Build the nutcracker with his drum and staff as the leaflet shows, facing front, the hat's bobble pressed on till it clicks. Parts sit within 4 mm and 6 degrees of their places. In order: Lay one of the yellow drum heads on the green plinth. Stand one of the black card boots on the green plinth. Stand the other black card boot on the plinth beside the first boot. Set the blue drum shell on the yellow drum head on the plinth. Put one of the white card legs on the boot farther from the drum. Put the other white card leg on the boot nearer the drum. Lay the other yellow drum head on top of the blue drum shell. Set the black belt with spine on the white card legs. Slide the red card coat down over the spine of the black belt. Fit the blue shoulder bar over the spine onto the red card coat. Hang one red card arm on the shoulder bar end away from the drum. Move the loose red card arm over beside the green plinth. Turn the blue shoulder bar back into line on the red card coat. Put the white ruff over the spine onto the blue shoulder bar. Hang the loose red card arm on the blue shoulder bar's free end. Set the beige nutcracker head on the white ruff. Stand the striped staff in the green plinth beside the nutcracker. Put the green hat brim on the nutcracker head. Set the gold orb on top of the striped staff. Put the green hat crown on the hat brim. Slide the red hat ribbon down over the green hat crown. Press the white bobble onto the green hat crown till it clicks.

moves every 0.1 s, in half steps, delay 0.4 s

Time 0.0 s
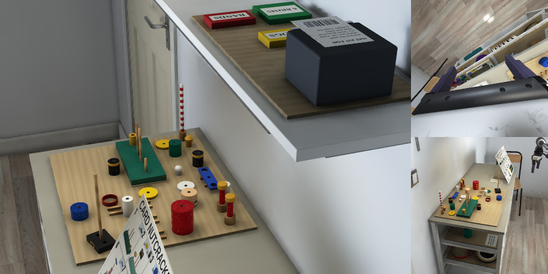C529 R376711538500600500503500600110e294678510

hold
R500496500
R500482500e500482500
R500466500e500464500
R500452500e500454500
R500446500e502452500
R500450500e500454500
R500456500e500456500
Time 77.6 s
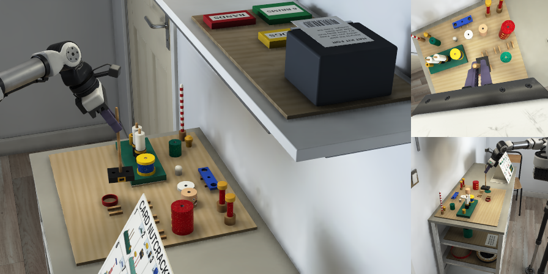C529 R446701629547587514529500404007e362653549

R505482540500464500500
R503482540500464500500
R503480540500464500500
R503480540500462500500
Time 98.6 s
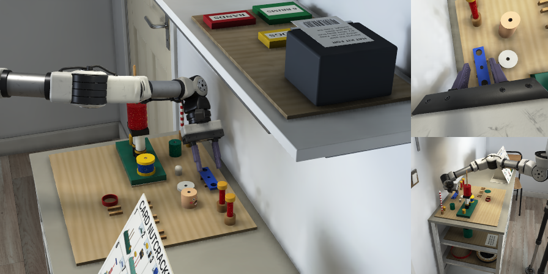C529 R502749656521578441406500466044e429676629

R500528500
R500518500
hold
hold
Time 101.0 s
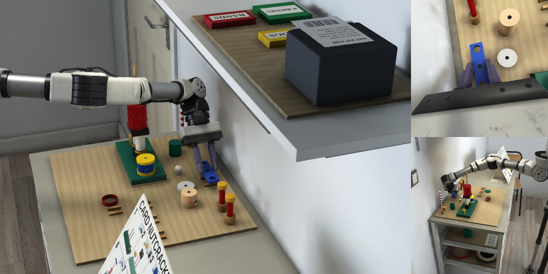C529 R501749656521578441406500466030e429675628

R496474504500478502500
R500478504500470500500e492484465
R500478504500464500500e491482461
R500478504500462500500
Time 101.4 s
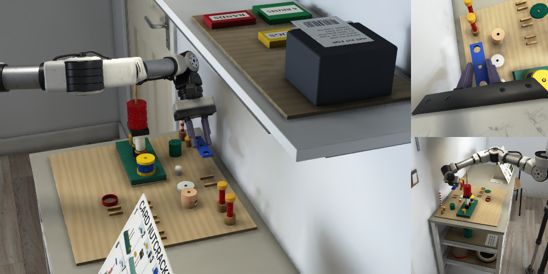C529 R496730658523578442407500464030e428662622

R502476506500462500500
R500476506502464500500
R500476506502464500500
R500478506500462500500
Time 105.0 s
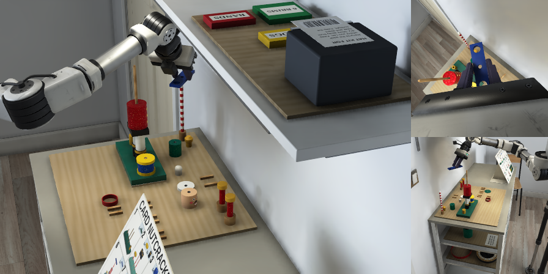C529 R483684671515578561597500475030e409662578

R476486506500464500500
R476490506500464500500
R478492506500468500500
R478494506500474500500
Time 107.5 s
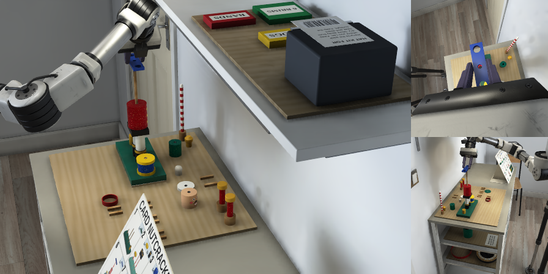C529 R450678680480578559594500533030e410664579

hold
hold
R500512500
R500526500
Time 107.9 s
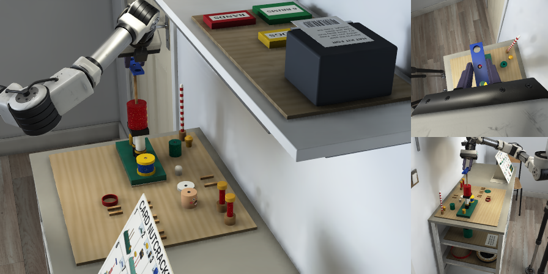C529 R450681680480578559594500533030e410665579

R502546500
R502562500
R500572498
R500574498
R500568500
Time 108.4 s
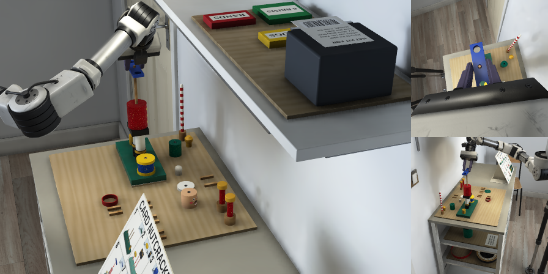C529 R450685680480578559594500533030e409669578

R500558502
R500540500
R500522498
R500510498
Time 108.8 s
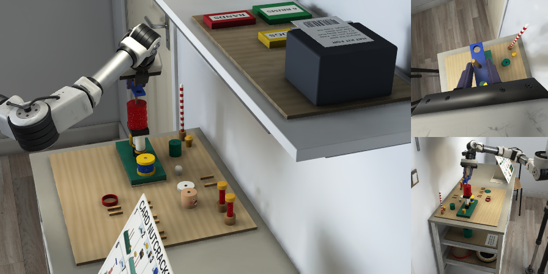C529 R451698680479578559594500533030e408675577

R500502500
hold
hold
R500500500500500500514
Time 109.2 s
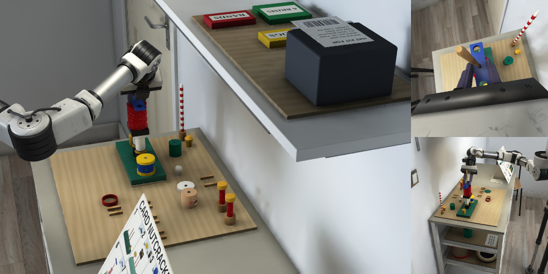C529 R450707680479578559594500533030e408680576

hold
hold
hold
hold
hold
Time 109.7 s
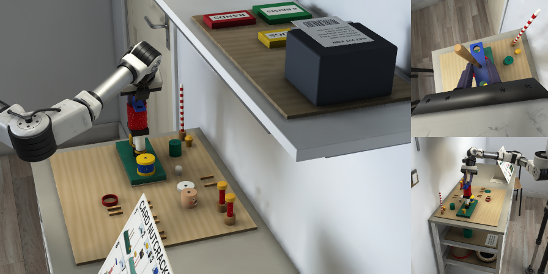C529 R450708680480578559594500533036e407680576

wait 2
R506490494
R513480487500500500496
R524478478500504500500
R532484468500512500500
R545490459498522500500
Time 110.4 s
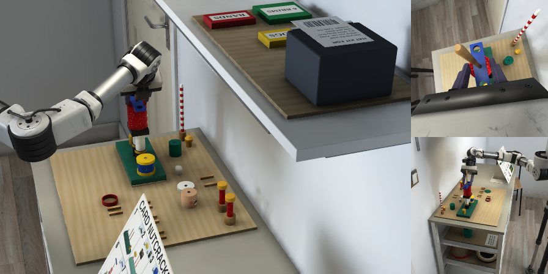C529 R451707680480578559594500533044e408680576

R555496452496530500500
R560506448496534498500
R558518448496536498500
R558526448496538500500
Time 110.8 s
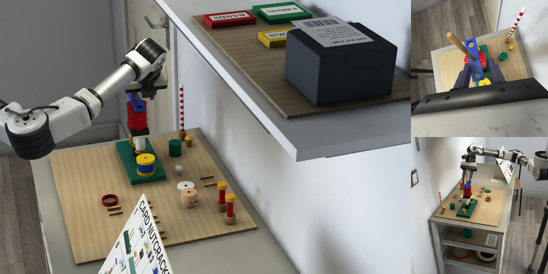C529 R458703673485578560597500524040e406678574

R558530448494536502500
R556534448494536500500
R554536448496536500500
R554534449496536502500
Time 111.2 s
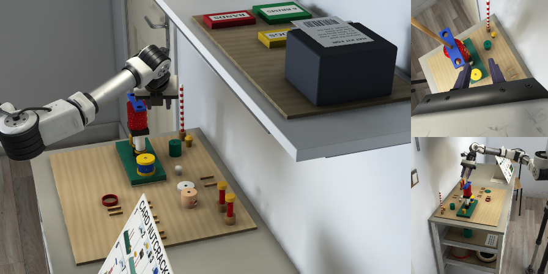C529 R469706664499580560600500501040e403677571

R554536449496536502500
R554536449496536500500
R554536448496538502500
R554534447496538502500
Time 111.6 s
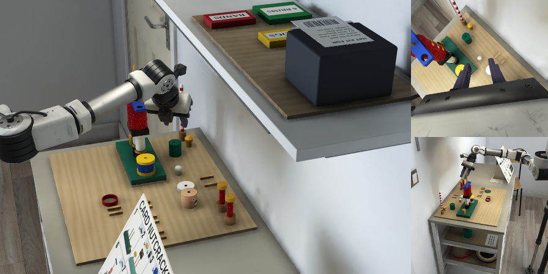C529 R483714651516582554596501471040e400677568

R554534448496536502500
R552534447496536502500
R552534447496536502500
R550534449496534502500
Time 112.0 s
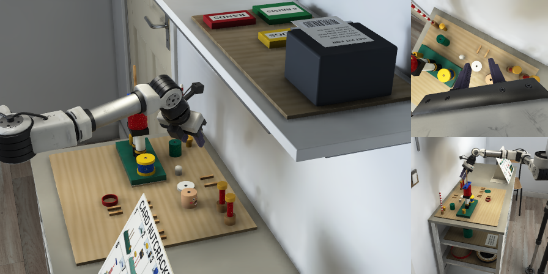C529 R495722640529584546584501446040e400677568

R547530453496532502500
R535524462498526502500
R522514477498516502500
R511506489498508500500
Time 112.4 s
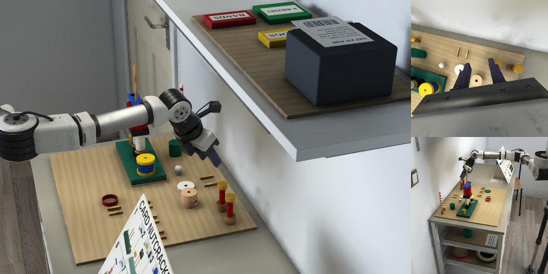C529 R505728630537586536569501428040e401677569

hold
R500500500500500500500
hold
hold
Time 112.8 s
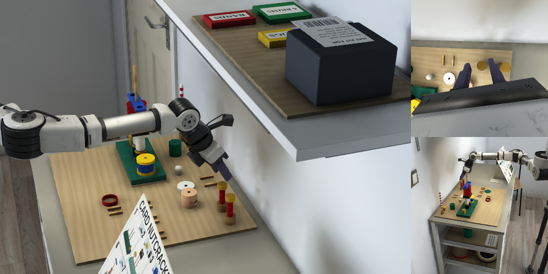C529 R512733624541587528556500417040e404677572

R498516500
R498530500
R500536500
R500532502
R500520502
hold
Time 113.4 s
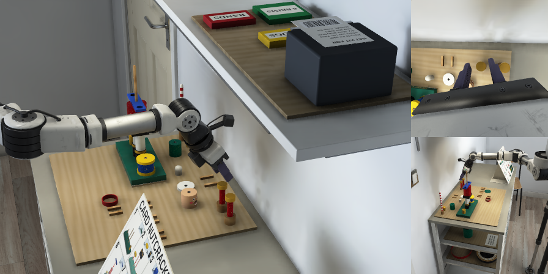C529 R512734624541587528556500417040e404677572

hold
R500500500500500500483
hold
hold
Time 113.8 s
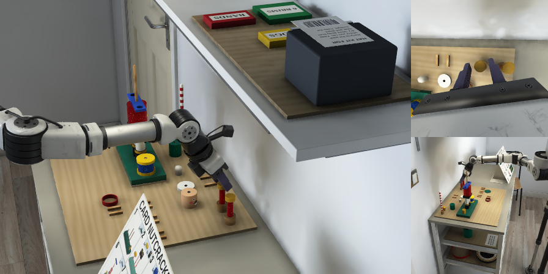C529 R512740624541587528556500417040e404681573

hold
hold
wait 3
R500484500
R498466500
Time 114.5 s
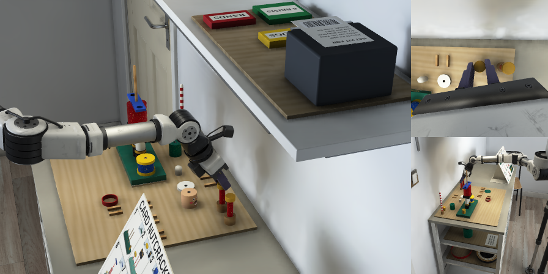C529 R512740624541587528556500417025e404681573

R496454502
R490452505
R469452518500502500500
R446450530500506502500
R429448541500510500500
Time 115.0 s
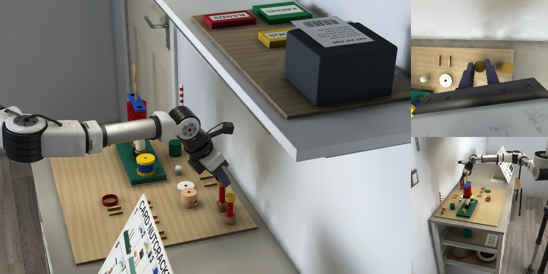C529 R512737624541587528556500417025e404679572

R421446545502514500500
R419446547502516500500
R419444547500516502500
R419444549500516502500
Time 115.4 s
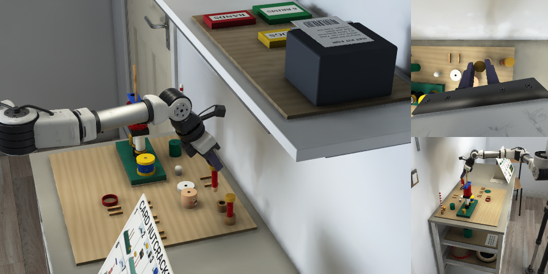C529 R505726627542587527554500416025e401672569

R419444549500516500500
R419444547500516500500
R419444547500516502500
R419444547500516502500
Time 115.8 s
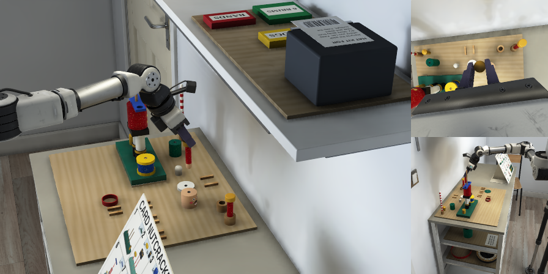C529 R487714637545587522545500410025e394660564

R419446549500514500500
R420448555502514500500e509476517
R424450561502516502500e526486526
R433458574500516502500e551494544
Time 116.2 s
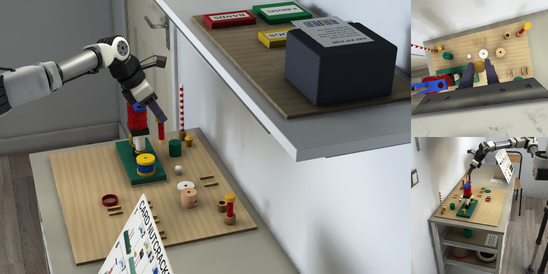C529 R467701648547587516532500405025e388645564

R444468586500516500500e574502563
R457480595500514500500e585502582
R470490594500514500500e576486593
R481496575500512500500e559492580
